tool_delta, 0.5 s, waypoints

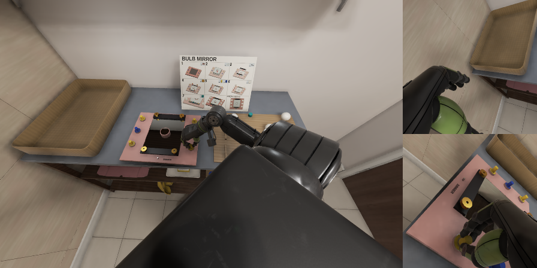R -50 568 329, -1 100 0, -100 -1 1, 6, tips 15 36 124, 24 56 125, 6 57 125, -10 43 56, -22 42 51. L -488 169 41, 0 100 0, 70 0 -72, 96, tips 15 12 123, 21 -106 124, 4 -106 125, -13 -107 122, -28 -104 102. Base. Head -44 55. Camera 619, 0 82 57, 100 0 0

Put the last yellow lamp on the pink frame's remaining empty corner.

R499500502500500500494t502508498i499495498m500496498r499500500l501499501 L500500500 E501500
